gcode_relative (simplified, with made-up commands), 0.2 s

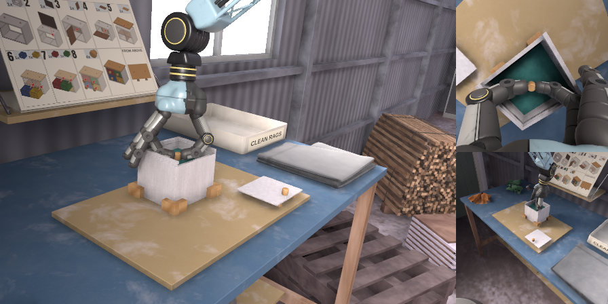R 833 193 903, -11 11 -99, 51 86 3, 9, tips 0 -18 156, 30 97 176, 0 14 159, -30 108 170. Camera 131 775 1246, 65 -69 -33, -70 -70 10

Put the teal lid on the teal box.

G91 G1 X-0.1 Y-1.2 Z1.8 A0.0 B0.0 C0.0 S0.0
